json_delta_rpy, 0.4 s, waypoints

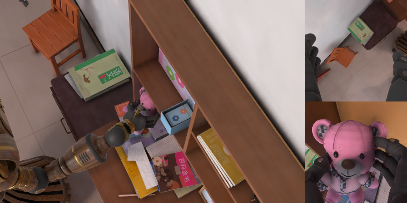R 659 -118 253, 76 41 -50, 48 -88 1, 71, tips 0 -49 145, 23 38 146, 0 39 147, -23 36 147. L 419 373 604, 42 -8 -91, -68 -69 -25, 126, tips 0 76 145, 23 -74 147, 0 -74 147, -23 -74 147. Camera 341 -761 1874, 19 37 -91, 90 -43 2

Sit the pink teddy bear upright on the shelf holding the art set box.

{"right": {"position": {"x": -61.3, "y": -36.0, "z": 60.4}, "rotation": {"roll": 1.0, "pitch": -2.0, "yaw": -4.8}, "grip": 0.45, "thumb": {"thumb_x": 0.0, "thumb_y": 3.5, "thumb_z": 0.0}, "index": {"index_x": 0.0, "index_y": -2.2, "index_z": -0.1}, "middle": {"middle_x": 0.0, "middle_y": -2.0, "middle_z": 0.0}, "ring": {"ring_x": 0.0, "ring_y": -2.2, "ring_z": -0.2}}, "left": {"position": {"x": -0.3, "y": -0.1, "z": 0.2}, "rotation": {"roll": 0.0, "pitch": -0.1, "yaw": 0.0}}}
